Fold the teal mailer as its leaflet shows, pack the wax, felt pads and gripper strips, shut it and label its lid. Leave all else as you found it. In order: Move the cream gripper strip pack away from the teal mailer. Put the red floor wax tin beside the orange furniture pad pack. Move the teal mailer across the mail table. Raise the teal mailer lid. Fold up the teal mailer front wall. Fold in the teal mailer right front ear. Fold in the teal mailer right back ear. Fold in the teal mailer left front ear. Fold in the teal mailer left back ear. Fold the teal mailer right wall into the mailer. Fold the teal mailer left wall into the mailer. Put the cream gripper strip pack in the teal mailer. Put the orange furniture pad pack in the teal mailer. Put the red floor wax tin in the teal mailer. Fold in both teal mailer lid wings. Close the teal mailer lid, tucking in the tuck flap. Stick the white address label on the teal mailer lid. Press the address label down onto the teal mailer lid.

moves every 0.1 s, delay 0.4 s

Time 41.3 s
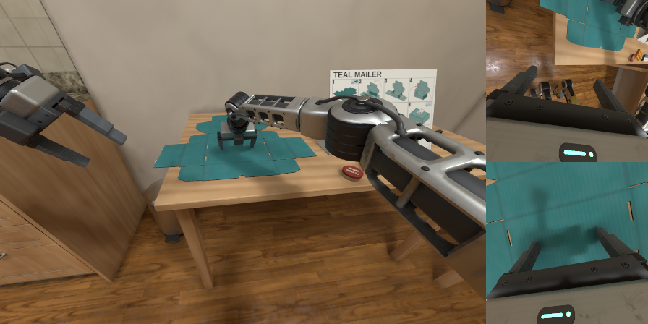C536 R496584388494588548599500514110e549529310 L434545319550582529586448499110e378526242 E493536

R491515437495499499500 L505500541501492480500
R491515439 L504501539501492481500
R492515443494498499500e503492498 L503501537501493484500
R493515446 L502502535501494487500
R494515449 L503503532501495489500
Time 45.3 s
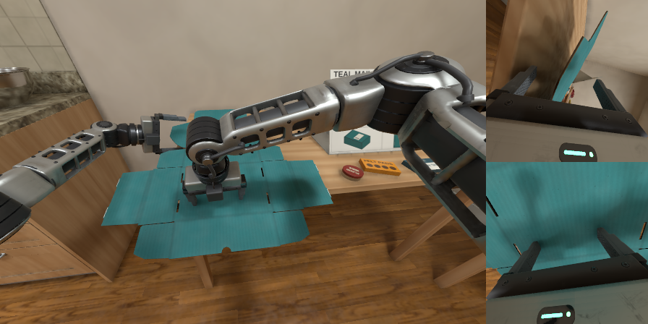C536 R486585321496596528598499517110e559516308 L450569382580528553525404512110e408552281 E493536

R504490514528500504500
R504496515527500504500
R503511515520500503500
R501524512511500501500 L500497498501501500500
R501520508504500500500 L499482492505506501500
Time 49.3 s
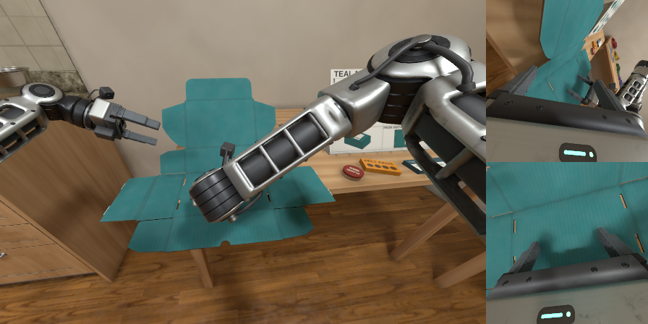C536 R490581323492572569599500512107e556509306 L442554349581554523558432455110e390542267 E493536

R513499446489500498473e492497498 L520522477481487524500
R511506466493500499500e494501500 L522526482485490527500
R508514486497500500489 L524529487489494529500
R506530497 L524536492494497528500e535488529
R504544501501501500493 L523540495497500524500e536496527
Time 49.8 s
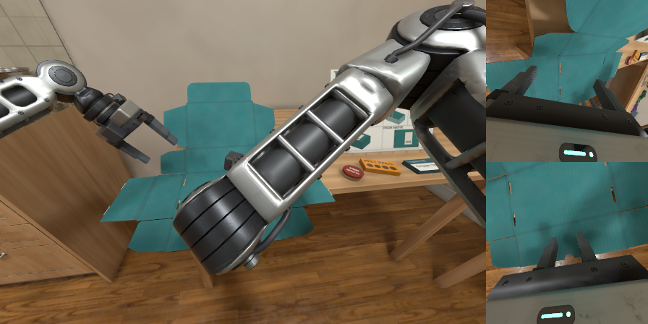C536 R496577294493584554599500512024e554505304 L449563338548587511588452500110e393533270 E493536

R503546503502500500500 L516537498499500514500
R502538506502500500500 L508530499500500505500
R500522513 L502517500
R499504518 L501509500
R500484511499500500500
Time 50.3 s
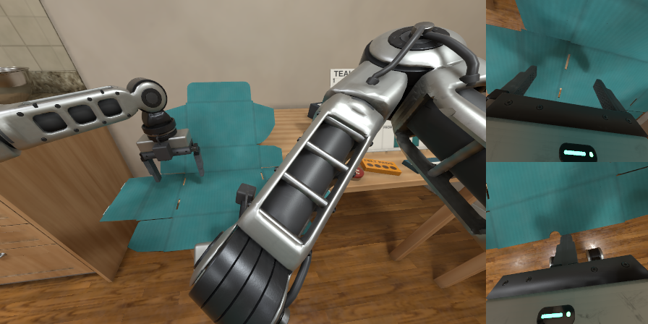C536 R500592289494585552599500512000e548514307 L461581333501600500599499512110e409530284 E493536

R500468500498500500500
R500462497496499500500
R500462502495500500500
R499463511494500499500
R497465519493500499500
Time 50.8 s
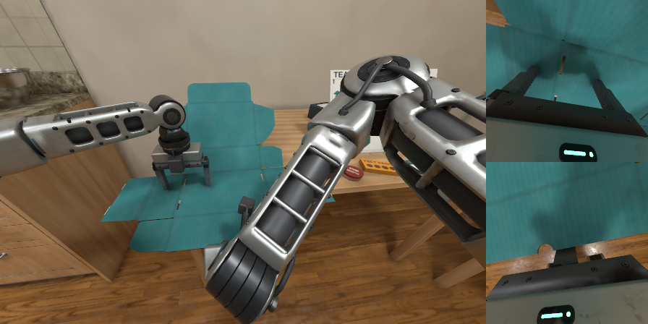C536 R500595294494585552599500512000e552513307 L462585333500600501599500512109e409531284 E493536

R496470526491500499500
R496477531490500499500
R496486536492500500500
R496495539494500500500
R496505540495500499500
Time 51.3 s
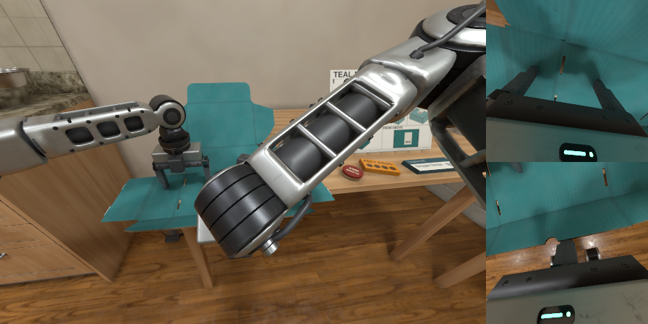C536 R500576298495591542599500512000e566504304 L462585333500600501599500513109e409531285 E493536

R496511536495500499500
R498510523
hold
R500501503
R500501502500501500500
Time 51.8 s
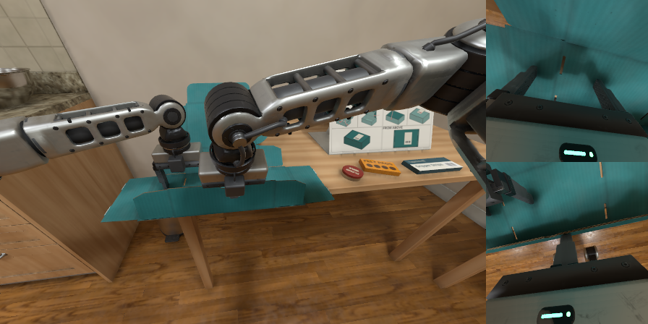C536 R497572314496595530599500512000e570508305 L462585333500600501599500513109e409531285 E493536

hold
hold
R507495485500499502500
R515490468500499504500e523490491
R525496463497500506500e535496489
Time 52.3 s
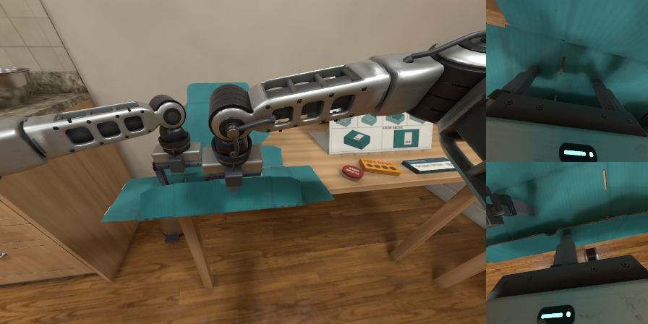C536 R497574320497596527599500512000e570511306 L462585333500600501599500513109e409531285 E493536

R530505468493500508500e546508488
R535511475492499509500e555518484
R538512481492499510500e559523476
R541514487492499510500e561527467
R542515492492499509500e560527459
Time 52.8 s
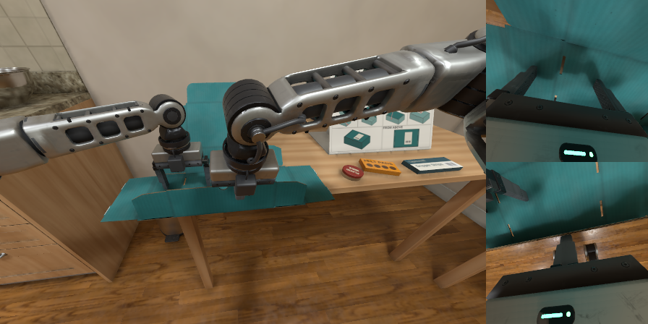C536 R503571310491596526599506513000e579509303 L463585333500600501599500513109e409531285 E493536

R546518501493498509500
R546517510494499509500
R531506523498500506500
R512493532502501502500
R501487536502501500500
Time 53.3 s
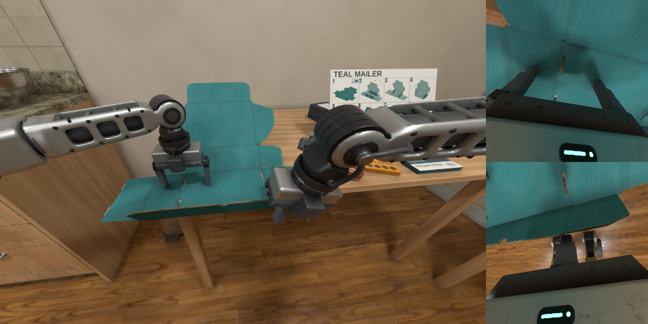C536 R526579300472595510595527512000e616524283 L462585333500600501599500513109e409531284 E493536

R497488535500502500500
R487490531498506501500
R476491526497510502500e478488526
R468492518496511504500
R464494510496511506500
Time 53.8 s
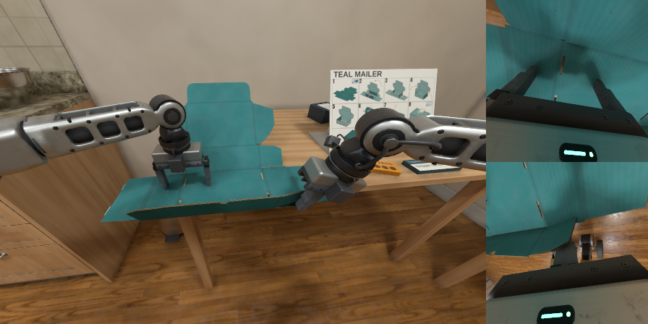C536 R537578314464593509593535511000e620528279 L462585333500600501599500513109e409531285 E493536

R463498498497508506500
R465501488498504505500
R470506480
R477510477500500502500
R487508484
